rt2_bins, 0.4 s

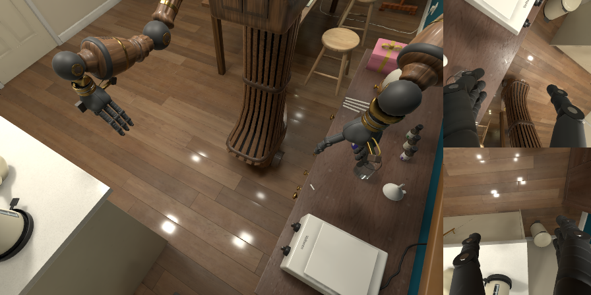R 699 -237 1114, 0 0 -100, 0 100 0, 126, tips 0 -75 145, 23 74 147, 0 74 147, -23 74 147. L 462 486 1104, 13 -19 -97, 41 -88 23, 109, tips 0 63 147, 23 -64 147, 0 -64 147, -23 -64 147. Camera 919 423 1750, -41 -34 -85, -52 85 -9

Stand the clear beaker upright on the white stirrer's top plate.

0 128 128 128 128 128 128 0 128 128 128 128 128 128 128 128 128 128 128 128 135 128 103 100 122 177 22 128 136 125 128 124 127 128 124 127 128 124 127
